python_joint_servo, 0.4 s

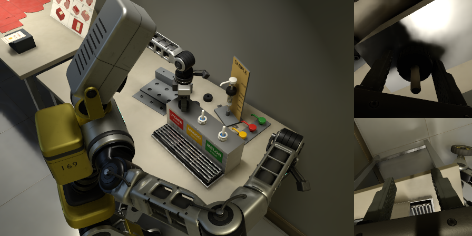R joints 124 60 -121 96 -74 87 -76, 449 -340 243, 0 0 -100, -96 -29 0, 50. L joints 99 46 -101 113 94 -83 -138, 402 170 166, 0 0 -100, -41 -91 0, 55. Torso joints 403. Base. Camera -2 -694 1062, 28 64 -72, 92 -40 0
right.servo_j([2.162, 1.043, -2.116, 1.669, -1.292, 1.527, -1.331])
right.gripper.move(0.050)
left.servo_j([1.726, 0.809, -1.765, 1.978, 1.639, -1.451, -2.407])
left.gripper.move(0.055)
torso.move(0.403)
base.move(0.000, 0.000, 0.000)

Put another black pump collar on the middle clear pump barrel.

right.servo_j([2.160, 1.044, -2.117, 1.670, -1.293, 1.525, -1.330])
left.servo_j([1.812, 0.813, -1.721, 1.963, 1.735, -1.529, -2.421])
left.gripper.move(0.064)
torso.move(0.404)
